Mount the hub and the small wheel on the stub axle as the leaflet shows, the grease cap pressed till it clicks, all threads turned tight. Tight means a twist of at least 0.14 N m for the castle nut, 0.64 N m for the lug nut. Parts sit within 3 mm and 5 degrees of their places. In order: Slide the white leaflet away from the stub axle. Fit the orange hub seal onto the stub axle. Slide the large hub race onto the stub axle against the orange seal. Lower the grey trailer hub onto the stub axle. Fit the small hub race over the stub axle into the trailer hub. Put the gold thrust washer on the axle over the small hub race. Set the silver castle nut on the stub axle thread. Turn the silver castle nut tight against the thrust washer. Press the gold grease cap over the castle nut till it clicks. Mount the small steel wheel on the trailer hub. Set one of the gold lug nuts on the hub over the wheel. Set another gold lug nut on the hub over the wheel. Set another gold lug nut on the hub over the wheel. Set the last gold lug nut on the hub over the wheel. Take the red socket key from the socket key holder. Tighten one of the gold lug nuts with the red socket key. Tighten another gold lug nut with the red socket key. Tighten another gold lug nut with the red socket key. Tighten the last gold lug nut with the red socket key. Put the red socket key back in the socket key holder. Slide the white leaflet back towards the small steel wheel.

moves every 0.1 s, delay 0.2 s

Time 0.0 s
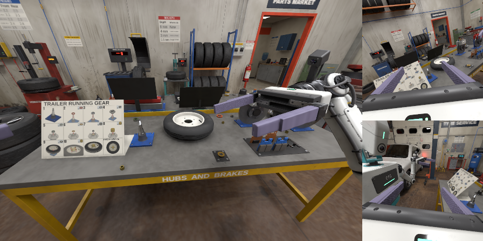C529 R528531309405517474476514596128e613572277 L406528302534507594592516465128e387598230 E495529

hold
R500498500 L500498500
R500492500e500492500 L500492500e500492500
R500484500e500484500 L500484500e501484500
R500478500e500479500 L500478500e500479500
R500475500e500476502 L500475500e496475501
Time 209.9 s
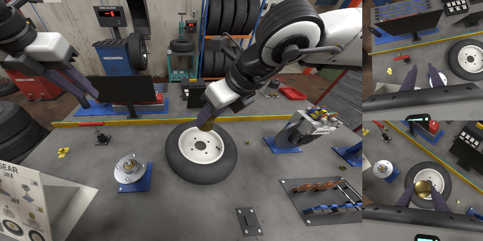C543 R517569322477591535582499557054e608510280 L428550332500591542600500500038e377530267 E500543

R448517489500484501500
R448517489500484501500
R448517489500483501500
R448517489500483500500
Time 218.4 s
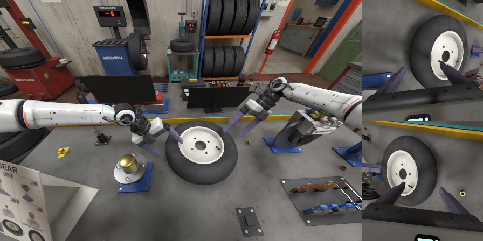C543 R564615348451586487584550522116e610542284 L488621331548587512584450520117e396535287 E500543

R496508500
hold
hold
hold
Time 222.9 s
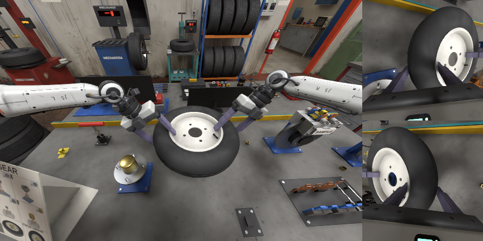C543 R547602339451587494587549510092e616535278 L482602331549587505586451512093e391530282 E500543

R454475477500505502500 L477475490501505499500
R452480477500504502500 L476479489501505499500
R451484477501504502500e489486508 L475483488502505499500
R451485476501504502500 L475484488502505499500e486496480
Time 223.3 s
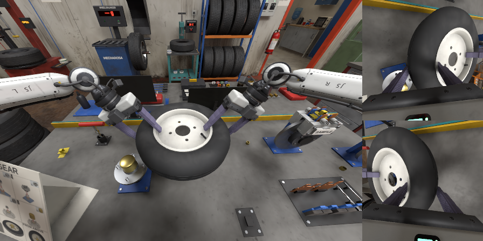C543 R531593329451587498587549502092e617529277 L465593327550587500587450505093e381529271 E500543

R451486476500504502500 L475485487501505499500
R451486477500504502500 L475485487501505499500
R451488477501504502500 L476487487502505499500
R451488477501505502500 L476488487502506499500
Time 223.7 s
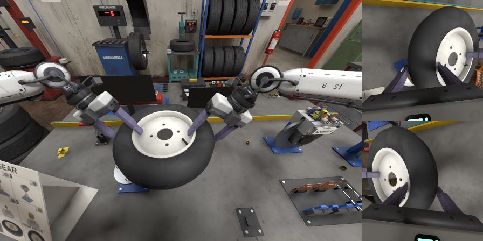C543 R515591319451587502587549496092e612523280 L449591322549587497587451498093e374530261 E500543

R451489476500505502500 L476489487501506499500
R452490478500504502500 L476489486501505499500
R452490479500504502500e462477516 L476490486501505499500
R452491478500504501500e458478516 L477492487501505499500
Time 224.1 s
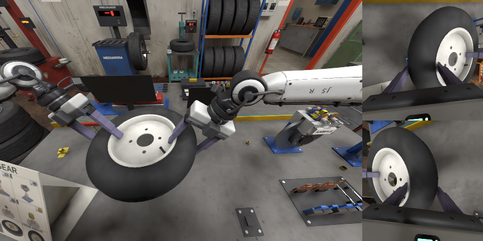C543 R498590309451587506586549489092e603517286 L433590317549587494587451491093e369532252 E500543

R457498481500504501500e459486515 L482499488501505498500
R463507485500503501500e463494514 L488508490501504499500
R475515492e472501511 L499515493
R484519498 L507519496
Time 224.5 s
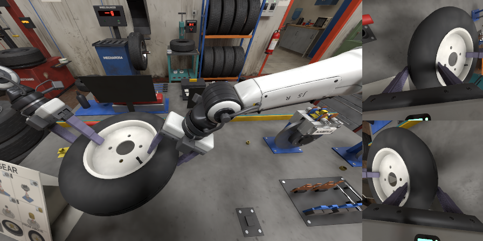C543 R485592302452587509586549484092e592512290 L421593313548587491586451486092e368533248 E500543

R489515500 L512516497
R489508501 L513509498
R489499501 L512500499
hold
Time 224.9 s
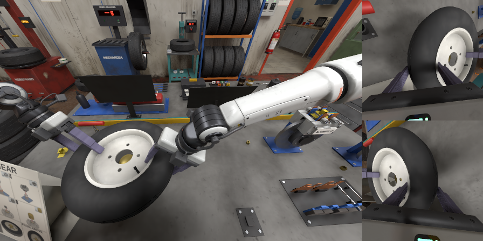C543 R482604300452587509585549483092e585516294 L418604312548587490586451486092e367536246 E500543

hold
hold
hold
R490495500 L514495499
R491499500501501501500 L515500499501502499500
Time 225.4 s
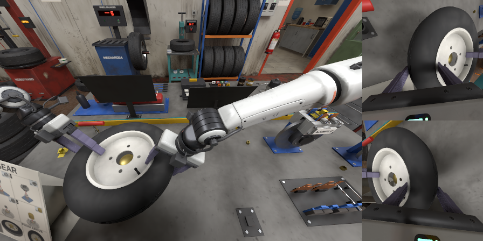C543 R482605300452587509585549483092e584516294 L418605312548587490586451486092e367536246 E500543

R491503500 L515503499
R490503501 L513504499
R489504501 L513505498
R489503501 L513505498
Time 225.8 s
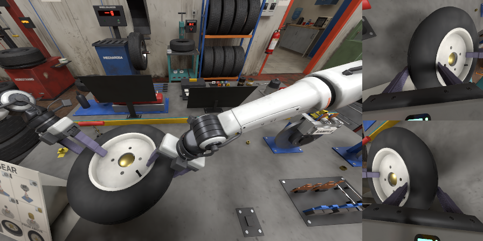C543 R483609300452587510585549482092e584518295 L418608312548587490586451485092e367537247 E500543

R489502501e489502504 L513503498
R489500502e490498503 L513501499
R489496502 L513497499
hold
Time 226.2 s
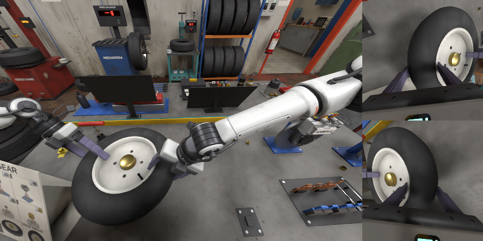C543 R483614299452587510585549482092e583522296 L418614312548587490586451485092e367538248 E500543

hold
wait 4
R489491502 L513492499
R489493502 L512494499e500497502
R489495502 L512496499e500497503
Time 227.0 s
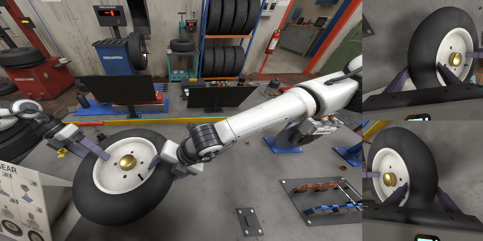C543 R483615300452587510585549482092e583522296 L418615312548587490586451485092e367538248 E500543

R489495502 L513496499e500498503
R489494502 L513495499e501498502
R489493502 L513494499
R489494501 L513494499
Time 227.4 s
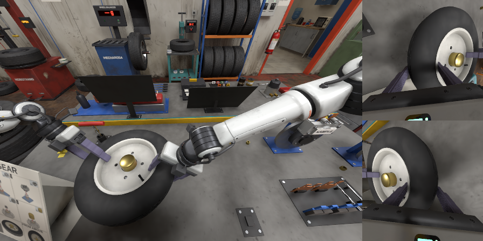C543 R483618300452587510585549483092e582524297 L418617312548587490586451485092e368538248 E500543

R490494501 L513495498
R490493501 L513495499
R490494502 L513495499
R489494501 L513495499
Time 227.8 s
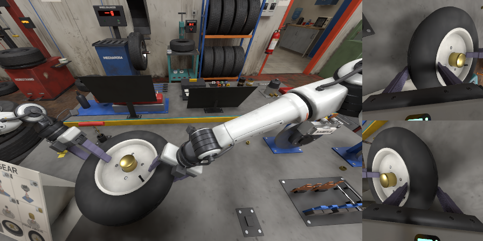C543 R483619300452587510585549482092e582525297 L418619312548587490586451485092e368538249 E500543

R490495501 L513496498
R490496501 L513497498
R489496502 L513497499
R489496502 L513497499
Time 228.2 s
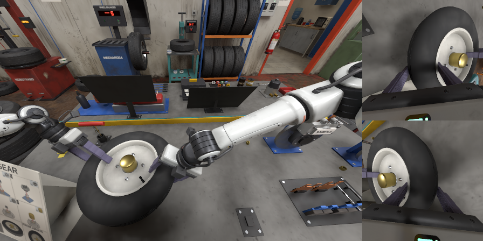C543 R483621300452587510585549483092e582527297 L418621312548587490586451485092e368539249 E500543

R489495501 L513497499
R489495501 L513497498
R489497501 L513498498
R489498501 L513499498
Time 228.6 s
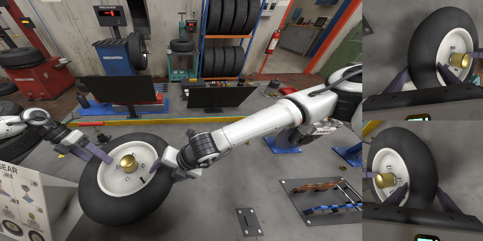C543 R483623300452587510585549483092e581529298 L418623313548587490586451484092e368539250 E500543

R500500500500500500500 L500500500500500500500
hold
hold
hold
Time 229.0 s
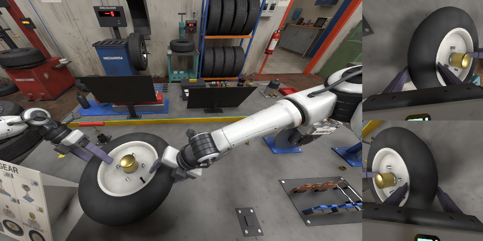C543 R483623300452587510585549483092e581529298 L418623313548587490586451484092e368540251 E500543

hold
hold
R500500500500500500526 L500500500500500500526
hold
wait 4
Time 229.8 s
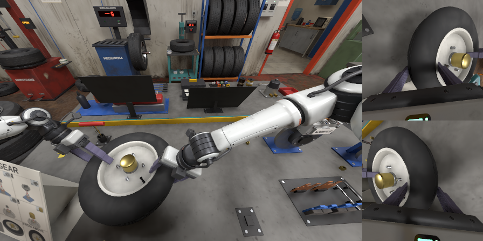C543 R482623300452587510585549483100e581529298 L418623313548587490586451484098e368540251 E500543

hold
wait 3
R503494499 L497495500
R507486499 L494488501
R514475498e516478492 L488478503
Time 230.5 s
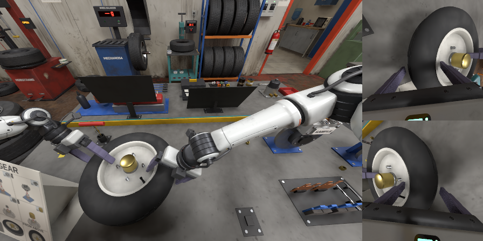C543 R483622300452587510585549483118e582528298 L417622313548587490586451484118e368539250 E500543

R521467497e523470486 L484469504
R531465503501501497500 L485466506502499502500
R539468509502503495460 L488467509504497504500
R544474516503504493460 L495473514507495507500
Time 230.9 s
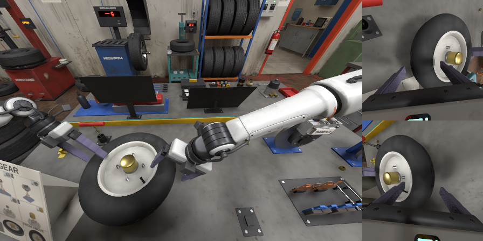C543 R492609300453588511586548482118e592517292 L411610315547588492586452484118e367537247 E500543

R547482522503505492460 L502481517510494509500
R550487525503506491460e525486477 L506483519512493510500
R551490525504506490460 L506483519512493511500
R551494525504505490461 L506483518512493511500
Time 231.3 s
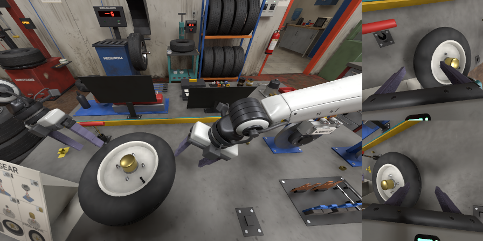C543 R513600309464591519589540478078e605510281 L411600322535593509593466487118e366535244 E500543

R552498526504505491500 L506483518511493511500
R552499526504506491500 L506482518511493511500
R551499525504506491500e518509485 L506482518511494511500
R551500525504505491500 L504483516510494510500
